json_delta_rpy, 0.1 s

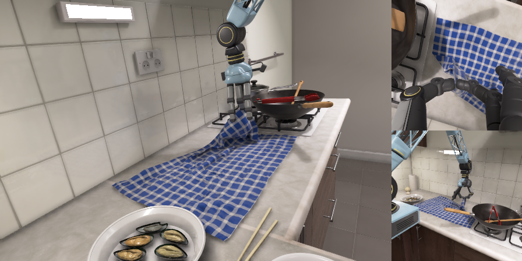R 667 -142 151, -9 -8 -99, -20 98 -6, 0, tips 0 -14 158, 30 95 176, 0 7 161, -30 95 177. Camera 310 746 390, 53 -79 -31, -84 -52 -12

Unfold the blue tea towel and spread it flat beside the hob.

{"arm": {"position": {"x": 7.2, "y": -3.4, "z": 13.1}, "rotation": {"roll": -0.6, "pitch": 1.5, "yaw": 3.6}}}
